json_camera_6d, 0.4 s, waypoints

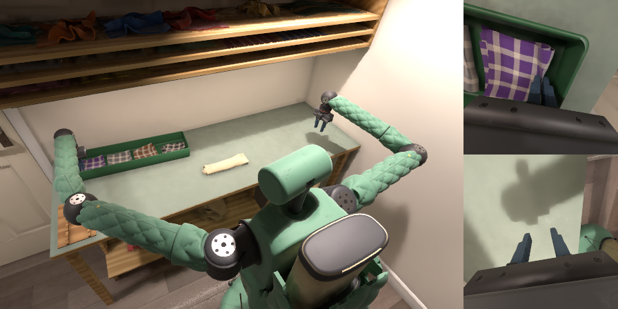R 541 -166 1562, -4 74 67, 52 59 -62, 39. L -821 68 1375, -1 73 69, -93 24 -28, 5. Base. Camera 1045, 4 -74 -68
{"right": {"position": [0.541, -0.166, 1.562], "rotation": [0.855, -0.322, 0.406, 0.516, 0.594, -0.617], "gripper": 0.039}, "left": {"position": [-0.821, 0.068, 1.375], "rotation": [0.368, 0.641, -0.673, -0.930, 0.242, -0.277], "gripper": 0.005}, "base": [0.000, 0.000, 0.000]}

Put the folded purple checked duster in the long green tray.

{"right": {"position": [0.541, -0.166, 1.562], "rotation": [0.850, -0.334, 0.409, 0.526, 0.590, -0.612], "gripper": 0.039}, "left": {"position": [-0.818, 0.067, 1.376], "rotation": [0.368, 0.641, -0.674, -0.930, 0.242, -0.277], "gripper": 0.015}, "base": [0.000, 0.000, 0.001]}
